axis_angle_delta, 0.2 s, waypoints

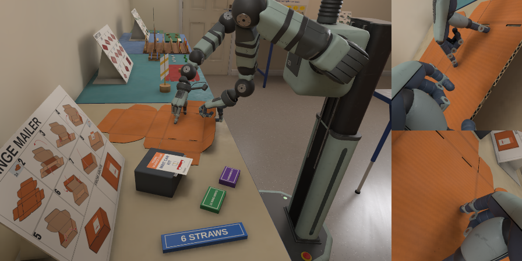R 539 -54 810, 1 0 -100, 35 94 0, 62, tips 12 -11 103, 13 92 103, 5 36 62, -8 33 56. L 414 32 851, 13 -4 -99, -95 27 -13, 28, tips 12 -12 90, 13 -68 91, 5 -37 63, -9 -34 55. Base. Camera 453 936 1318, 1 -87 -50, -100 -4 4

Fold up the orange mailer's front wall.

right position: -0.3 -0.3 -1.3; rotation: 0.87 0.37 0.33 0.9; gripper: 4.7; thumb: 0.2 1.2 0.3; index: 0.2 0.1 -0.1; middle: 0.0 0.0 0.1; ring: 0.0 0.0 0.0
left position: 0.3 -0.2 0.1; rotation: -0.81 -0.59 0.02 0.1; gripper: 2.6; thumb: 0.0 -0.2 -0.2; index: 0.0 0.0 0.0; middle: 0.0 0.0 0.0; ring: 0.0 0.0 -0.1
base: 0.0 0.0 0.0
